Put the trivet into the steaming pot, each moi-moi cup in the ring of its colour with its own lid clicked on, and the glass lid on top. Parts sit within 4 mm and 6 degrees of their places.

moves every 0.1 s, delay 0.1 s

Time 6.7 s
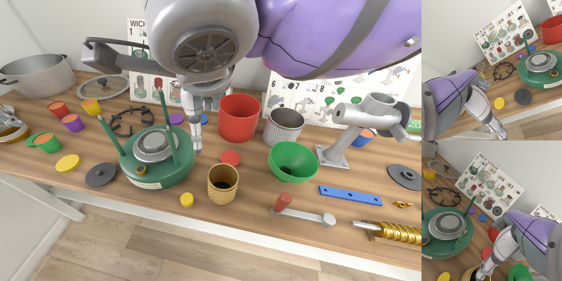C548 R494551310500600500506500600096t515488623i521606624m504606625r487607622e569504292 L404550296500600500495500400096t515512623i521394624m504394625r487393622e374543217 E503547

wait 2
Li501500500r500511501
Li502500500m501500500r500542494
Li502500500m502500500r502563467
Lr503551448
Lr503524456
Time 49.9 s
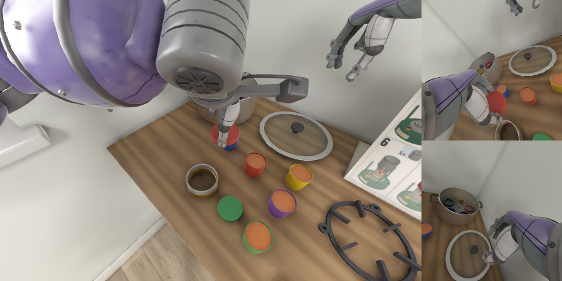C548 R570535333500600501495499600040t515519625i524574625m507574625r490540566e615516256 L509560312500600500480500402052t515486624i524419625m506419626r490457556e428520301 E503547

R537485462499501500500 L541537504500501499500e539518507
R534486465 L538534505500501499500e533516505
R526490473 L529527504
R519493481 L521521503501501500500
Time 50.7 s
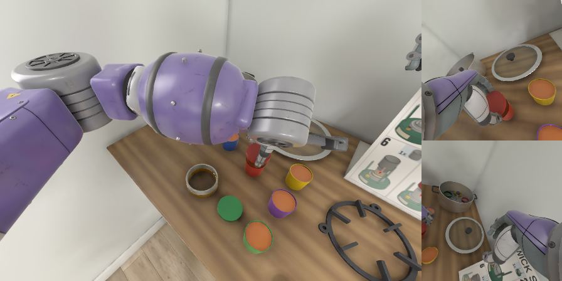C548 R588527313500600500496500600040t515519625i524574625m507574625r490540566e623519235 L529578314500600500478500402052t515486624i524419625m506419626r490457556e449531304 E503547

L500499500
hold
hold
L500499500
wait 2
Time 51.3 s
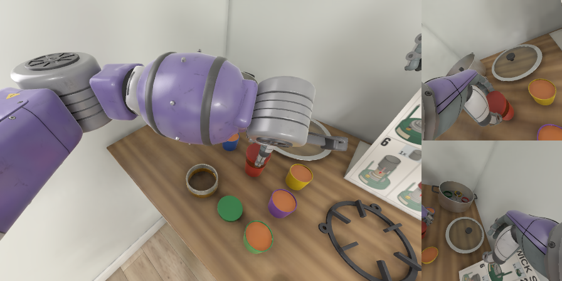C548 R588527313500600500496500600040t515519625i524574625m507574625r490540566e623519235 L529578314500600500478500402052t515486624i524419625m506419626r490457556e449531304 E503547

hold
L500507500
L500513500
L500515500
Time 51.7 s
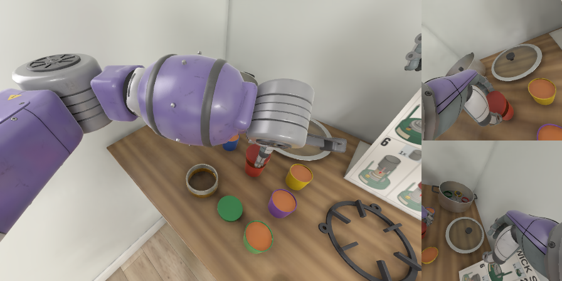C548 R588527314500600500496500600040t515519625i524574625m507574625r490540566e623519236 L529580314500600500478500403052t515486624i524419625m506419626r490457556e449531304 E503547

L500512500
L500510500
L500507500
hold
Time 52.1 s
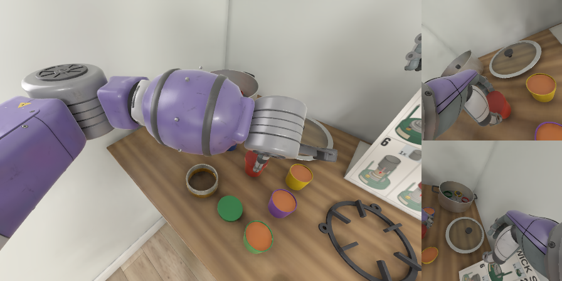C548 R588527314500600500496500600040t515519625i524574625m507574625r490540566e623519235 L529585314500600500478500403052t515486624i524419625m506419626r490457556e449535304 E503547

hold
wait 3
L500501500
hold
hold
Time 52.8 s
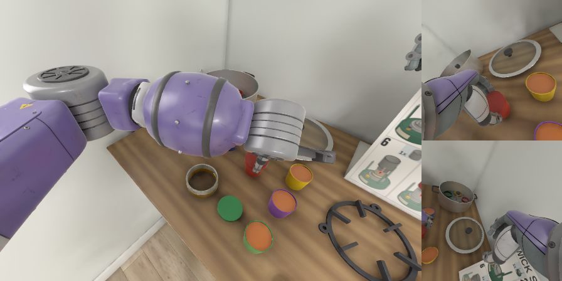C548 R588527314500600500496500600040t515519625i524574625m507574625r490540566e623519235 L529585314500600500478500403052t515486624i524419625m506419626r490457556e449535304 E503547

hold
L500504500
L500508500
L500510500
L499512500
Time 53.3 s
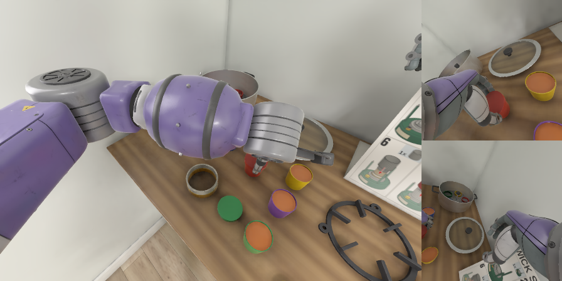C548 R588527314500600500496500600040t515519625i524574625m507574625r490540566e623519236 L529586314500600501478501402052t515486624i524419625m506419626r490457556e449536304 E503547

hold
L499510500t503463490m499519495
hold
hold
L499504500e499498500
